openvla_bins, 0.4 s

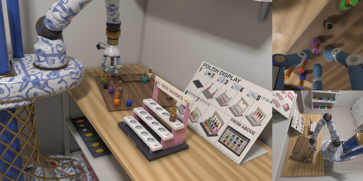R -134 -104 1347, -9 90 42, 86 -14 49, 25, tips 0 -21 146, 18 10 146, -18 10 147. Base. Camera 626, 10 -90 -42

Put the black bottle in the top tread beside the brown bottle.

104 134 168 127 128 129 45 128 128 128 128 128 128 128 128 128 128 128 128
